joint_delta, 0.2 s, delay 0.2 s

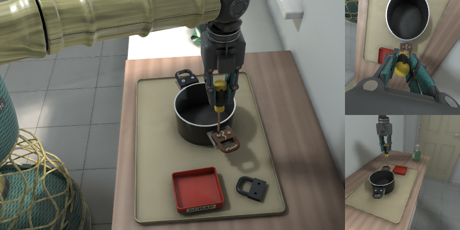R joints 137 15 44 76 142 80 113, 832 -66 243, 0 0 -100, 97 24 0, 27. Torso joints 434. Camera 845 -688 836, -13 67 -73, 99 14 -5

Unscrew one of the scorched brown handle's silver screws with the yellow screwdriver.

R538457417504581463872491
